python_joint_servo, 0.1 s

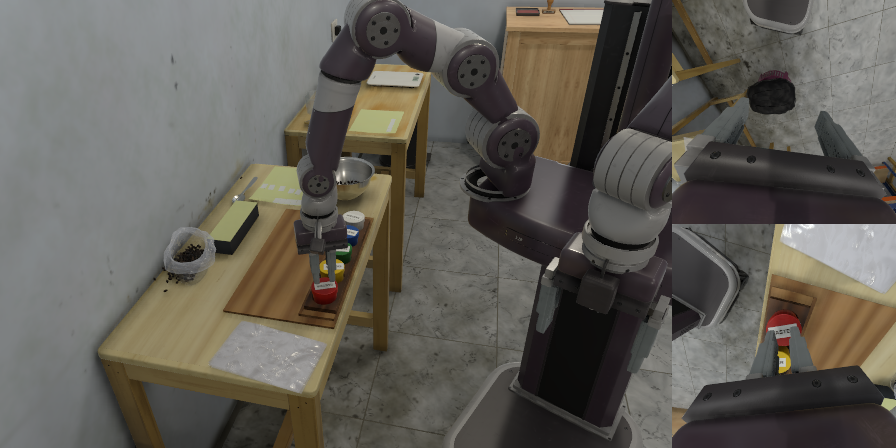R joints 41 32 18 113 1 16 89, 318 -412 78, 0 1 -100, 76 -65 0, 20. L joints -16 5 21 99 0 55 16, 405 89 280, 0 0 -100, 0 100 0, 94. Torso joints 621. Base. Camera 934 162 755, -63 -55 -55, -63 77 -4
right.servo_j([0.716, 0.561, 0.323, 1.971, 0.017, 0.288, 1.549])
right.gripper.move(0.020)
left.servo_j([-0.279, 0.091, 0.363, 1.724, 0.000, 0.965, 0.279])
left.gripper.move(0.094)
torso.move(0.621)
base.move(0.000, 0.000, 0.000)

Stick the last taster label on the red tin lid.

right.servo_j([0.744, 0.455, 0.288, 2.023, 0.014, 0.377, 1.601])
right.gripper.move(0.060)
left.servo_j([-0.280, 0.089, 0.363, 1.726, 0.000, 0.964, 0.280])
